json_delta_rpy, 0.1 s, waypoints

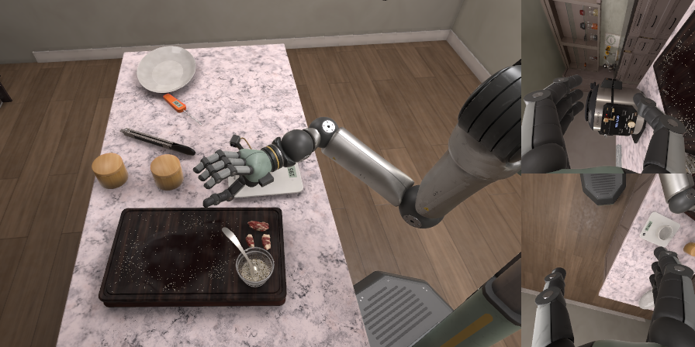R 485 21 518, 0 0 -100, 0 100 0, 126, tips 0 -75 145, 23 74 147, 0 74 147, -23 74 147. L 383 596 258, -2 100 1, 5 1 -100, 76, tips 0 48 145, 23 -46 147, 0 -46 147, -23 -46 147. Camera -70 757 869, 54 -35 -77, -54 -84 1

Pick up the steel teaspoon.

{"right": {"position": {"x": 0.7, "y": -0.3, "z": 0.5}, "rotation": {"roll": 0.1, "pitch": -0.1, "yaw": 0.0}}, "left": {"position": {"x": -9.0, "y": -30.4, "z": -79.8}, "rotation": {"roll": -0.2, "pitch": -11.6, "yaw": -1.5}, "grip": 0.61, "thumb": {"thumb_x": 0.0, "thumb_y": 0.6, "thumb_z": -0.1}, "index": {"index_x": 0.0, "index_y": -0.8, "index_z": 0.2}, "middle": {"middle_x": 0.0, "middle_y": -0.8, "middle_z": 0.2}, "ring": {"ring_x": 0.0, "ring_y": -0.8, "ring_z": 0.2}}}
